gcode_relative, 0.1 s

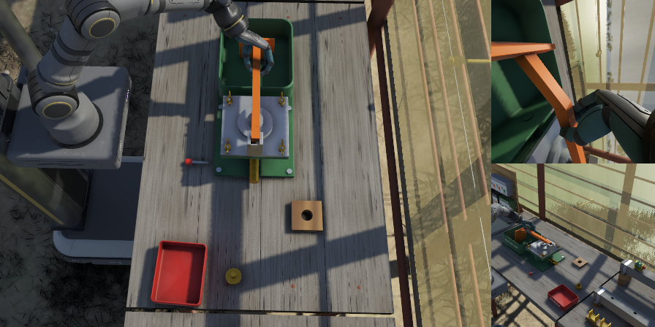R 542 130 160, 0 -59 -81, 100 0 0, 15, tips 13 25 104, 18 52 105, 3 53 105. Base. Camera 531 -585 1224, -1 39 -92, 100 2 0

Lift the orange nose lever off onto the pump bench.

G91 G1 X1.0 Y2.9 Z2.4 A-1.1 B0.0 C0.5 S0.0
